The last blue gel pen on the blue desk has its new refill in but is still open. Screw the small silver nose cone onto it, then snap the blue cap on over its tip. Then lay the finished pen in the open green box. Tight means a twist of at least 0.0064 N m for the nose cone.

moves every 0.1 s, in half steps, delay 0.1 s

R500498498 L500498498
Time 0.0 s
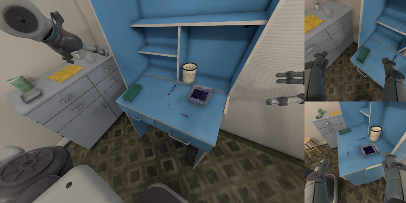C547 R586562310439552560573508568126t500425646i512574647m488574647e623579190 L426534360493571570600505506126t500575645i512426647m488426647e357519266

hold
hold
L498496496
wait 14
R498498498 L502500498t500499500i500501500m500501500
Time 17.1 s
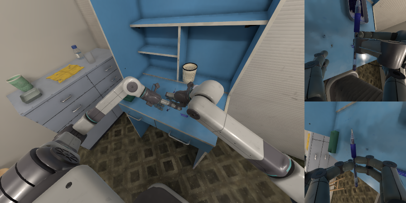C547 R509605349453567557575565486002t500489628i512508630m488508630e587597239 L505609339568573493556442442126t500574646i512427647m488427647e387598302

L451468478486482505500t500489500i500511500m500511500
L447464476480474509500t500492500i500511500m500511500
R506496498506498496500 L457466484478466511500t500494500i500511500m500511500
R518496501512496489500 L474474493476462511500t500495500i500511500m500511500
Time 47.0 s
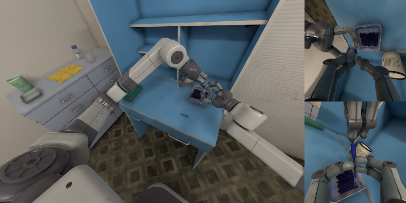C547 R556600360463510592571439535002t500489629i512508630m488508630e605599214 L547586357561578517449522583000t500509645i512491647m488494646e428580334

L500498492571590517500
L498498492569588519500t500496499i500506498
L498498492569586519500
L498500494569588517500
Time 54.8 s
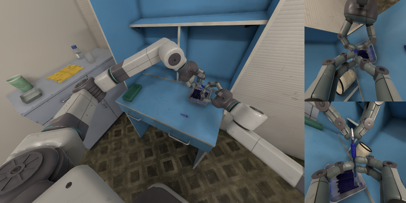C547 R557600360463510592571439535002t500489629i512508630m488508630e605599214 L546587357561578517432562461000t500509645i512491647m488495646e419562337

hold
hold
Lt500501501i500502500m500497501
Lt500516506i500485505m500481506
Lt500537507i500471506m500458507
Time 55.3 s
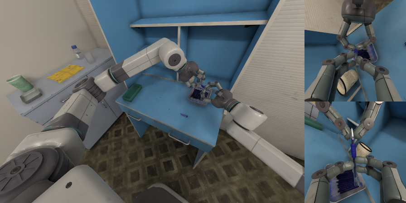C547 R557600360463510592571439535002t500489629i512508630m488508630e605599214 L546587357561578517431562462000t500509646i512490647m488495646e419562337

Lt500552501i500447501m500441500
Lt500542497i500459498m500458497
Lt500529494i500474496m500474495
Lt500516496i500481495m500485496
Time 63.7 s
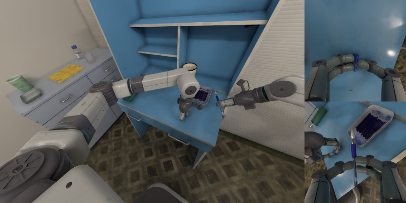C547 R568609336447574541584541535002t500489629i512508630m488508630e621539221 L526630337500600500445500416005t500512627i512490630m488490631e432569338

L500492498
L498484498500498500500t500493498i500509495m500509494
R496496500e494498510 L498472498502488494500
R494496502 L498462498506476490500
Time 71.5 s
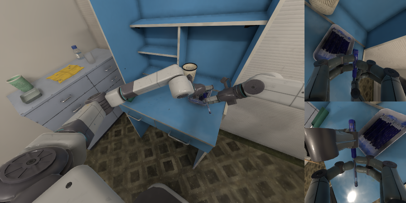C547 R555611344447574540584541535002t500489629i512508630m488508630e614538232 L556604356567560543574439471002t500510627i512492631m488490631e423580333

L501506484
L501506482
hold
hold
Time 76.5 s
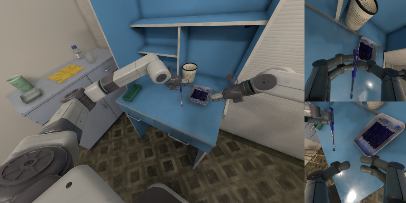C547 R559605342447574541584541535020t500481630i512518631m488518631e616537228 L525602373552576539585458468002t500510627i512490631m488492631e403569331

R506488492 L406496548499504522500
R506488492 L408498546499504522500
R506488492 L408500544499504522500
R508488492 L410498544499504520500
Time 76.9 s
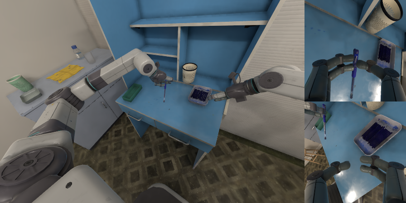C547 R560603342447574541584541535020t500481630i512518631m488518631e617536227 L504602383540584536590473466003t500510627i512490631m488492631e393563327

R508488492 L408500544497504520500
R506488492 L408502544497506520500
R506488492 L406504544497506520500
R508488492 L408504542497504520500t500489495m500515487
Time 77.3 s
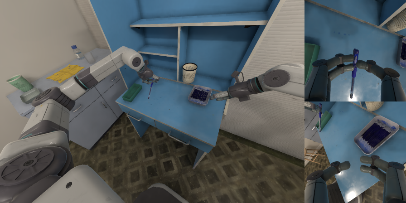C547 R562601340447574541584541535020t500481630i512518631m488518631e618535225 L483603393528590533592486463003t500510627i512490631m488492631e387560323

R508490492 L408504542497504520500
R508490492e500496500 L410504542497504520500
R508490490 L410508542497504520500e500492502
R506492490 L420512538497506520500
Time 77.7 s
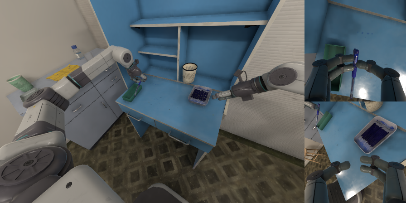C547 R563599339447574541584541535020t500481630i512518631m488518631e619534223 L462605403515594530591498460003t500511627i512490631m488492631e384557321

R506494490 L437514529499504516500
R504498492 L465524514499502512500
R504498494 L488528505498502510500
L500516498
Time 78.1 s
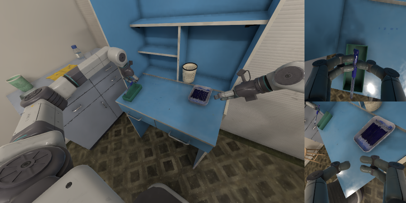C547 R564598338447574541584541535020t500481630i512518631m488518631e620534221 L447610409504596527590508456003t500511627i512490631m488492631e384557322

hold
hold
hold
hold
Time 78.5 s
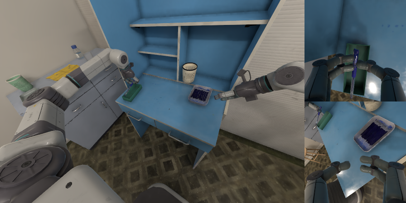C548 R566604338446574540583541537020t500481630i512518631m488518631e624540223 L447618406502596526590510458003t500511627i512490631m488492631e386563317

hold
hold
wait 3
R502496496 L502504498
L502510498502498500500
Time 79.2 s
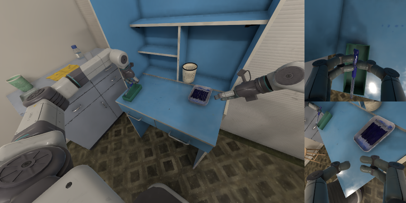C547 R565598337447574541584541535020t500481630i512518631m488518631e620534221 L447612409503596526589510456003t500511627i512490631m488492631e384557322

R500498496 L502516498502496498500
L502520498502496498500
L502522498
L502522498
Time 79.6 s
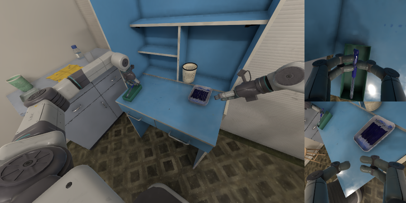C547 R565598337447574541584541535020t500481630i512518631m488518631e620534221 L448617409503596528590509458003t500511627i512490631m488492631e384558321

L500518498t500489496m500515486
L500514498
L500508498
L500504498
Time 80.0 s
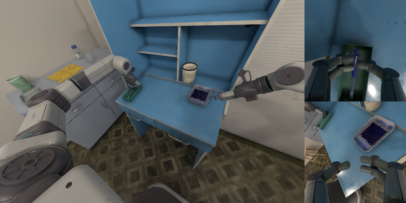C547 R565598337447574541584541535020t500481630i512518631m488518631e620534221 L448622410503596527590509458003t500511627i512490631m488492631e384559321

hold
L500498496
hold
hold
Lt500492497i500511493m500512491
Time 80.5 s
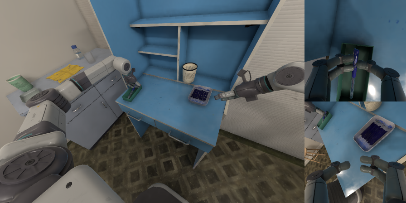C547 R565598337447574541584541535020t500481630i512518631m488518631e620534221 L448623409503596528590509458003t500511627i512490631m488492631e384559321

Lt500497499i500504498m500504497
L500494498t500501500i500499500m500499500
Lt500501500i500499500m500499500
Lt500502500i500499500m500498500
Lt500503500i500498500m500497500
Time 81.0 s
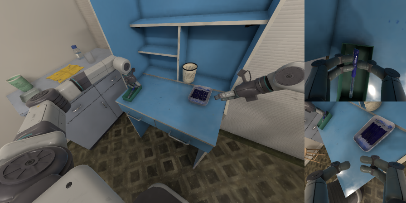C547 R565598337447574541584541535020t500481630i512518631m488518631e620534221 L448622410503596527590509458006t500512627i512489631m488490632e384559321

Lt500505500i500494499m500494499
Lt500506501i500495499m500493499
Lt500503501m500496499
Lt500501502i500499500
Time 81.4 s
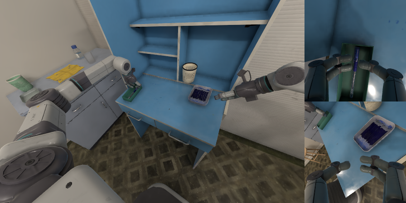C547 R565598337447574541584541535020t500481630i512518631m488518631e620534221 L448622410503596528590509458015t500517628i512484631m488485631e384559321

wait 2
L500494498
hold
L502494498
hold
L500490496
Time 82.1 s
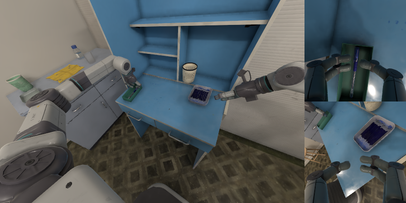C547 R565598337447574541584541535020t500481630i512518631m488518631e620534221 L448622410503596528590509458017t500518630i512483631m488484630e385559322

L500472496
L500448496
L500428490504498500500
L499418480508498500500
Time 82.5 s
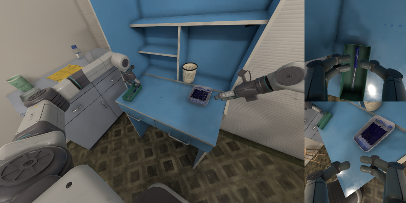C547 R565598337447574541584541535020t500481630i512518631m488518631e620533221 L448615409503596528590509458017t500518630i512483631m488484630e384558321

L496422462516500497500
L494432444524500497500
L493444434530500499500
L495452436530500499500
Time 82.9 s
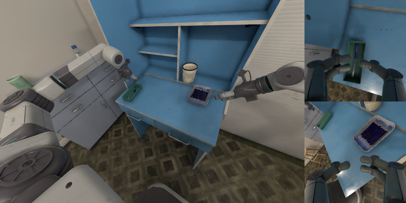C548 R566604337446574540583541537020t500481630i512518631m488518631e624540223 L447605398503591542592514463017t500518630i512483631m488484630e378557310

L499460440526500497500
L499468450520500498500
L497476462516500500500
L497482474512500500500
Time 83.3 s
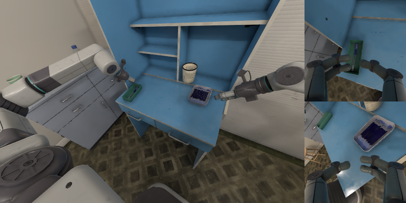C547 R565598337447574541584541535020t500481630i512518631m488518631e620534222 L446591389505580559591521464017t500518630i512483631m488484630e365542301

L499488484
hold
hold
hold
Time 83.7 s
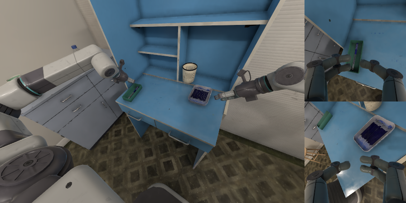C547 R565598337447574541584541535020t500481630i512518631m488518631e620534222 L446590387505579561591522465017t500518630i512483631m488484630e364540300

hold
hold
hold
hold
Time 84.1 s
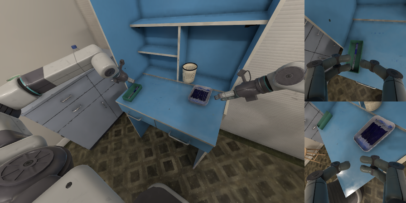C547 R565598337447574541584541535020t500481630i512518631m488518631e620534221 L446590387505579561591522465017t500518630i512483631m488484630e364540300

hold
hold
hold
hold
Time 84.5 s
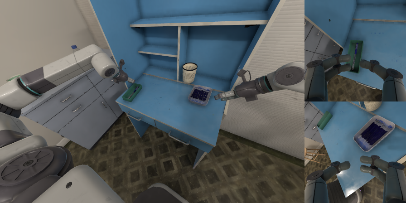C547 R565598337447574541584541535020t500481630i512518631m488518631e620534221 L446590387505579561591522465017t500518630i512483631m488484630e364540300

done
